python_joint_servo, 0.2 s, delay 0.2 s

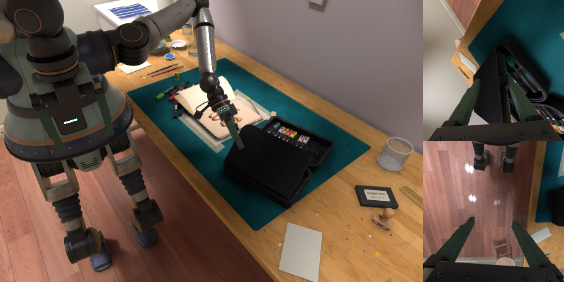R joints 129 3 -99 69 -51 98 -114, 410 22 1141, 0 0 -100, 0 100 0, 80. L joints 64 116 -108 133 -3 -23 153, 327 454 847, 75 8 -66, -64 38 -67, 57. Torso joints 307. Camera 883 25 1510, -64 37 -68, 50 87 0
right.servo_j([2.254, 0.052, -1.730, 1.207, -0.892, 1.711, -1.994])
right.gripper.move(0.080)
left.servo_j([1.124, 2.029, -1.891, 2.325, -0.059, -0.395, 2.671])
left.gripper.move(0.057)
torso.move(0.307)

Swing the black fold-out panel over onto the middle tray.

right.servo_j([2.254, 0.053, -1.730, 1.209, -0.892, 1.710, -1.993])
left.servo_j([1.297, 1.973, -2.012, 2.315, 0.142, -0.612, 2.807])
left.gripper.move(0.071)
